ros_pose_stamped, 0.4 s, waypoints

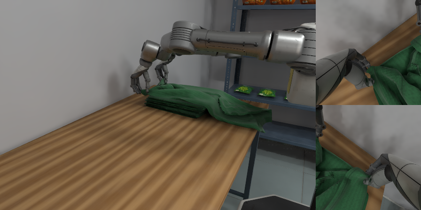R 806 -144 81, -24 0 -97, 97 0 -24, 0, tips 17 43 135, 25 59 136, 6 58 136, -11 52 131. L 807 74 81, -24 0 -97, -97 0 24, 27, tips 15 -29 134, 25 -72 135, 7 -72 135, -11 -73 131. Base. Camera 96 1095 475, 49 -80 -36, -85 -52 0
right_pose: {position: {x: 0.8058, y: -0.1441, z: 0.0806}, orientation: {x: -0.702, y: -0.702, z: 0.086, w: 0.084}}
right_gripper: {position: 0.0000}
right_thumb: {thumb_x: 0.0171, thumb_y: 0.0426, thumb_z: 0.1351}
right_index: {index_x: 0.0247, index_y: 0.0593, index_z: 0.1363}
right_middle: {middle_x: 0.0064, middle_y: 0.0584, middle_z: 0.1364}
right_ring: {ring_x: -0.0109, ring_y: 0.0516, ring_z: 0.1311}
left_pose: {position: {x: 0.8070, y: 0.0741, z: 0.0808}, orientation: {x: 0.702, y: -0.702, z: -0.084, w: 0.086}}
left_gripper: {position: 0.0270}
left_thumb: {thumb_x: 0.0150, thumb_y: -0.0291, thumb_z: 0.1344}
left_index: {index_x: 0.0251, index_y: -0.0722, index_z: 0.1353}
left_middle: {middle_x: 0.0069, middle_y: -0.0724, middle_z: 0.1354}
left_ring: {ring_x: -0.0111, ring_y: -0.0731, ring_z: 0.1314}
base: {forward: 0.0000, left: 0.0000, turn_left: 0.000}

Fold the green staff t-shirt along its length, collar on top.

right_pose: {position: {x: 0.8057, y: -0.1440, z: 0.0803}, orientation: {x: -0.702, y: -0.702, z: 0.087, w: 0.084}}
right_gripper: {position: 0.0004}
right_thumb: {thumb_x: 0.0183, thumb_y: 0.0552, thumb_z: 0.1319}
right_index: {index_x: 0.0242, index_y: 0.0528, index_z: 0.1333}
right_middle: {middle_x: 0.0067, middle_y: 0.0537, middle_z: 0.1344}
right_ring: {ring_x: -0.0109, ring_y: 0.0515, ring_z: 0.1311}
left_pose: {position: {x: 0.8025, y: 0.0780, z: 0.0967}, orientation: {x: 0.687, y: -0.720, z: -0.070, w: 0.069}}
left_gripper: {position: 0.0355}
left_thumb: {thumb_x: 0.0138, thumb_y: -0.0238, thumb_z: 0.1344}
left_index: {index_x: 0.0251, index_y: -0.0776, index_z: 0.1353}
left_middle: {middle_x: 0.0070, middle_y: -0.0778, middle_z: 0.1354}
left_ring: {ring_x: -0.0111, ring_y: -0.0783, ring_z: 0.1314}
base: {forward: 0.0001, left: 0.0000, turn_left: 0.000}
